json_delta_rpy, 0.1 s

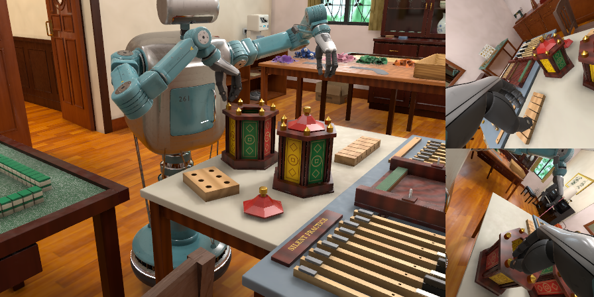R 386 -4 227, 0 0 -100, 26 97 0, 6, tips 15 37 125, 20 58 127, 5 57 126. L 483 358 282, 0 0 -100, -97 26 0, 32, tips 15 -23 124, 24 -71 125, 7 -71 125. Base. Camera 1496 -813 544, -77 54 -34, 58 81 -1

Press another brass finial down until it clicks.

{"right": {"position": {"x": 0.0, "y": 0.0, "z": -0.4}, "index": {"index_x": 0.5, "index_y": -1.2, "index_z": -0.5}}}
